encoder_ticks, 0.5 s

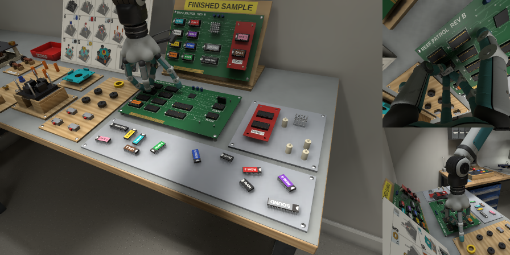R joints -32 60 77 0 42 -169, 594 336 36, 0 0 -100, -93 -36 0, 13, tips 0 -15 146, 90 -29 145, 9 12 146, -8 12 146, -99 -32 141. Torso joints 807. Camera 269 -257 406, 48 60 -64, 74 -67 -7
1683,2731,2928,2050,2531,124,13,0,-15,146,90,-29,145,9,12,146,-8,12,146,-99,-32,141,807

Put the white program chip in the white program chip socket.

1684,2738,2926,2050,2526,135,0,0,-6,141,89,-29,145,6,6,143,-6,6,143,-100,-32,141,807
